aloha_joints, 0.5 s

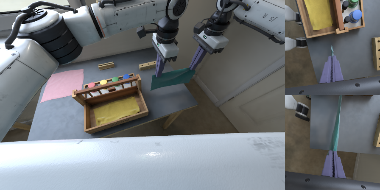R joints 91 47 -83 87 -90 98 -64, 517 -279 198, 0 0 -100, 97 24 0, 2. L joints 94 -7 -86 63 92 -95 -6, 472 -92 198, -1 0 -100, 97 24 -1, 2. Torso joints 347. Base. Head -2 58. Camera 139 -2 541, 53 -2 -85, -3 -100 0
[1.633, -0.130, -1.502, 1.093, 1.602, -1.659, -0.100, 0.02, 1.584, 0.818, -1.448, 1.516, -1.573, 1.705, -1.110, 0.02, 0.347, 0.000, 0.000, 0.000, -0.035, 1.014]

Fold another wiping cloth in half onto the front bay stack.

[1.669, 0.025, -1.512, 1.350, 1.606, -1.649, -0.045, 0.03, 1.597, 0.818, -1.427, 1.667, -1.564, 1.694, -0.919, 0.03, 0.346, 0.000, 0.000, 0.000, -0.035, 1.014]
